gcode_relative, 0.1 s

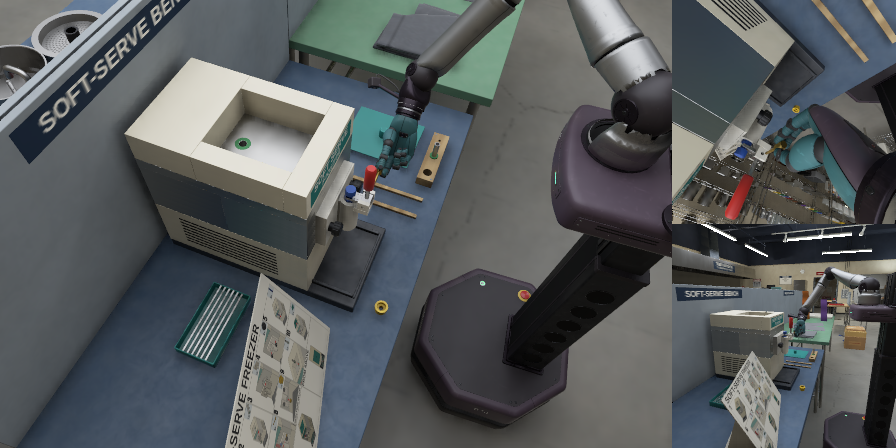R 499 56 305, 7 100 0, 0 0 -100, 4, tips 15 36 124, 23 56 126, 6 56 125, -10 43 56, -22 41 51. Base. Camera 405 802 1188, 14 -53 -83, -95 -31 4

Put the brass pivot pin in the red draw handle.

G91 G1 X0.4 Y1.0 Z0.2 A-0.3 B0.0 C0.0 S0.0
